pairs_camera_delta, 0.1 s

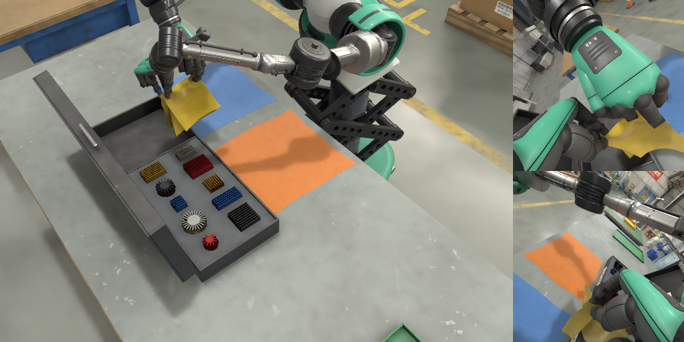R -159 -253 1270, 4 66 75, 65 55 -52, 0, tips 14 38 124, 24 50 125, 6 53 126, -10 43 56, -22 42 51. L -234 -202 1230, 3 65 76, 66 55 -50, 0, tips 15 -34 124, 24 -49 125, 5 -48 124, -10 -43 56, -22 -42 51. Base. Camera 1003, -2 -65 -76

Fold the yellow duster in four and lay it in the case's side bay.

R: position x=-1 y=-1 z=+0 rotation rx=+0.0 ry=+0.0 rz=+0.0 thumb thumb_x=+5 thumb_y=+34 thumb_z=-17 index index_x=-5 index_y=-16 index_z=-8 middle middle_x=-1 middle_y=-18 middle_z=-11 ring ring_x=+0 ring_y=+0 ring_z=+0 little little_x=+0 little_y=+0 little_z=+0 | L: position x=+0 y=-1 z=+0 rotation rx=-0.1 ry=+0.0 rz=+0.0 thumb thumb_x=+4 thumb_y=-36 thumb_z=-17 index index_x=-6 index_y=+17 index_z=-8 middle middle_x=-1 middle_y=+13 middle_z=-8 ring ring_x=+0 ring_y=+0 ring_z=+0 little little_x=+1 little_y=+1 little_z=+0 | base forward=+27 left=-11 turn_left=-0.8
